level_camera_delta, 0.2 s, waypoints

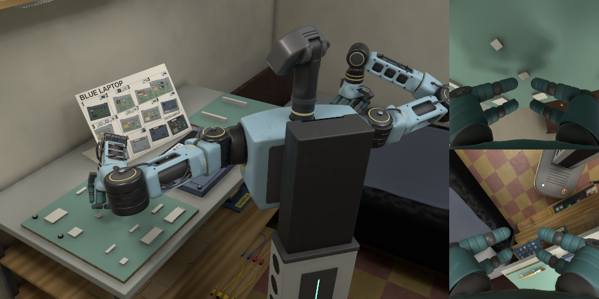R 424 704 1333, 0 100 0, -88 0 -47, 34, tips 19 -25 110, 19 25 109, -19 25 109, -19 -25 110. L -397 871 1047, -32 93 -17, 44 -1 -90, 16, tips 19 16 109, 19 -16 109, -19 -16 109, -19 16 109. Base. Camera 1740, 0 53 85, 100 0 0

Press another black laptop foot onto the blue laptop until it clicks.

R500500500500500500500t500500500i500501500m500501500r500500500 L435499451500533502500t500500499i500501500m500500500r500500500 B500500500
